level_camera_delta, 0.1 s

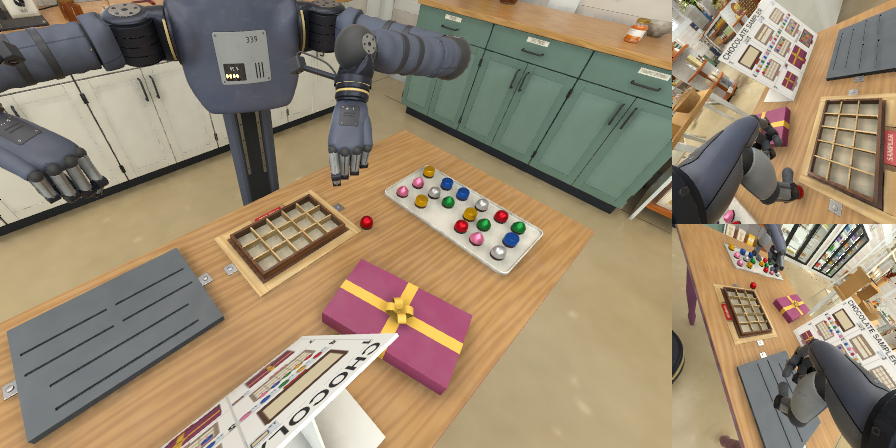R -372 335 364, 0 100 0, 98 0 -19, 0, tips 17 35 107, 18 58 108, 7 43 74, -10 40 66, -21 39 60. L 20 375 490, 0 100 0, 6 0 100, 22, tips 17 -21 106, 17 -72 108, 6 -44 74, -10 -40 66, -22 -39 60. Base. Camera 515, 3 72 69, 100 -4 0

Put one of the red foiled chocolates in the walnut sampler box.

R500500500500500500501t500500500i500500500m500501500r500500499l500501499 L504506501500500500501t500500500i500500500m500500500r500500500l500500500 B500500500
